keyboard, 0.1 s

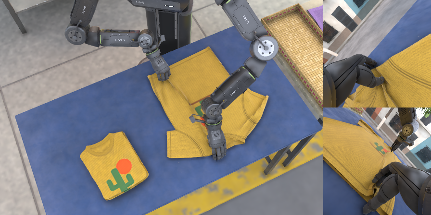R -43 1475 885, 6 100 -8, 58 -10 -81, 47, tips 10 -12 102, 18 48 105, 3 48 105, -11 48 102, -24 50 92. L 151 1475 537, -1 100 3, -26 -3 97, 48, tips 16 -31 104, 18 -92 103, 4 -93 105, -11 -92 102, -24 -89 85. Base. Camera 2268, -4 90 44, 100 4 0

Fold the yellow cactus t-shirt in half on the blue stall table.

R> x12 thumb 3 20 3 L> middle 0 1 0
